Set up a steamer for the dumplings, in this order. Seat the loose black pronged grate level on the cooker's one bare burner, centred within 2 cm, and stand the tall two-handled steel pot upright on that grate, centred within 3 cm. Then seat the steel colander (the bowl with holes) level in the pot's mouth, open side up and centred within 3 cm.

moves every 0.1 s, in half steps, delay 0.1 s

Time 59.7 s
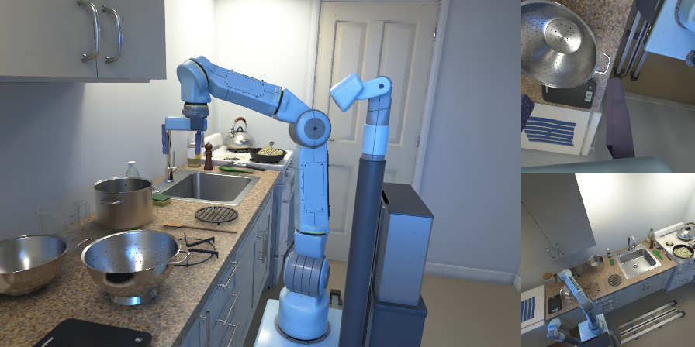C514 R458549486497600502597502526072e534529492

hold
B500498502
B500493506
B500486511
B500479517
B499472522
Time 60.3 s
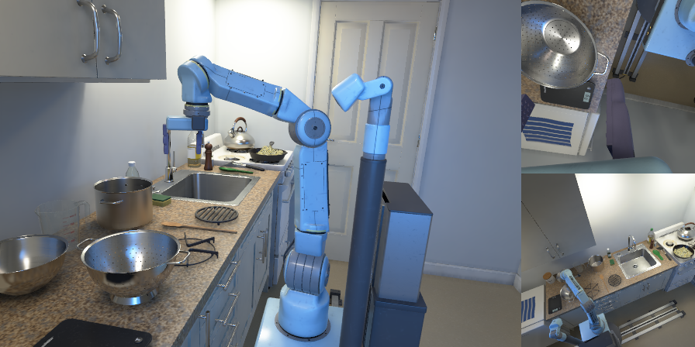C514 R458549487497600502596502528072e534529494

B498465527
B498458533
B497453537
B495448541
B492443544
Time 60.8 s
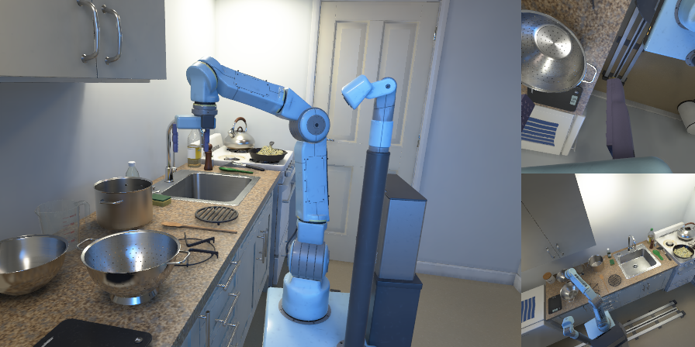C514 R462549497497600501592502539072e536529512

B489439547
B487436549
B485434551
B481434552
B478434553
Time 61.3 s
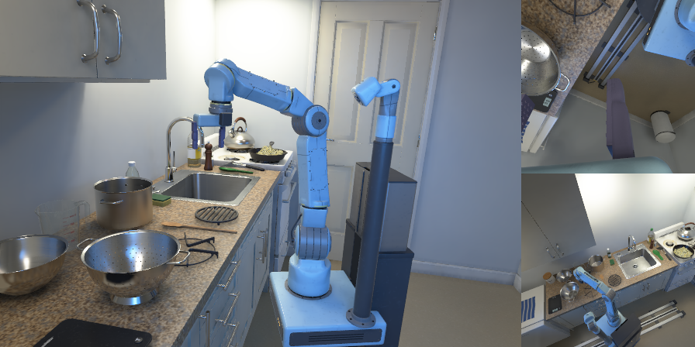C514 R472549515497600501583502556072e541529542

B476434554
B473435554
B471439551
B470442549
B470447547
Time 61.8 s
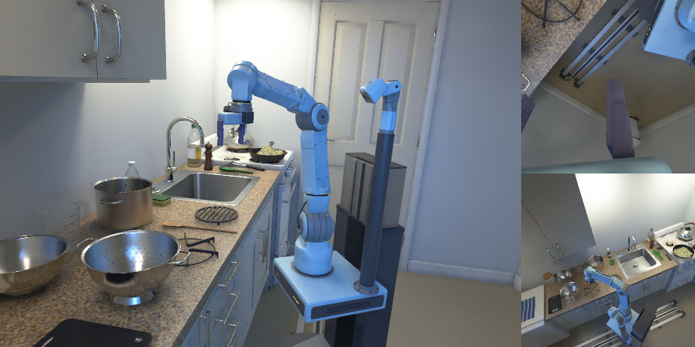C514 R486549534497600500570502571072e547529575

B469451545
B470457541
B472461538
B475467533
B477472528
